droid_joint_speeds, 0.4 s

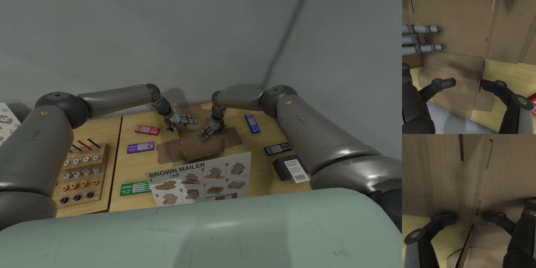R joints 77 11 -120 53 -56 7 27, 611 -151 783, 1 -1 -100, -36 93 -2, 44, tips 0 -31 129, 23 103 129, 0 30 129, -23 103 129. L joints 80 21 -108 68 -51 8 60, 616 72 862, 5 -30 -95, -17 94 -31, 43, tips 0 31 129, 23 -103 129, 0 -30 130, -23 -102 129. Torso joints 824. Base. Head -6 57. Camera 121 -6 1538, 54 -5 -84, -10 -100 0

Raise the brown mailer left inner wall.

[0.00, 0.00, 0.00, 0.00, 0.00, 0.00, 0.00, 0.49, 0.000, 0.000, 0.000, 0.000, 0.004, -0.006, 0.000, 0.000, 0.000, 0.000, 0.000, 0.000, 0.04, 0.52, -0.01, 0.65, -0.10, -0.26, 0.01, 0.65, 0.000, 0.000, 0.000, 0.000, 0.000, 0.000, 0.000, 0.000, 0.000, 0.000, 0.000, 0.000, 0.000, 0.000, 0.000, 0.000, 0.00, 0.00]
